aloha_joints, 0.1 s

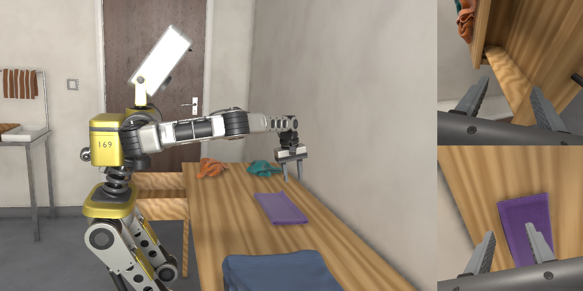R joints 103 10 -109 55 -78 75 -48, 611 -78 961, 21 0 -98, -98 -3 -21, 45. L joints -58 68 -83 74 -82 -114 94, -101 528 786, 87 21 -45, -44 -9 -89, 62. Torso joints 377. Base. Camera 168 -1209 1363, 13 96 -24, 99 -12 5
[-1.013, 1.194, -1.443, 1.294, -1.427, -1.997, 1.649, 0.56, 1.793, 0.179, -1.901, 0.967, -1.368, 1.304, -0.841, 0.41, 0.377, 0.000, 0.000, 0.000]

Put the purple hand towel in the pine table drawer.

[-0.972, 1.300, -1.403, 1.438, -1.401, -1.982, 1.624, 0.56, 1.793, 0.180, -1.901, 0.966, -1.368, 1.304, -0.842, 0.41, 0.377, 0.000, 0.000, 0.000]
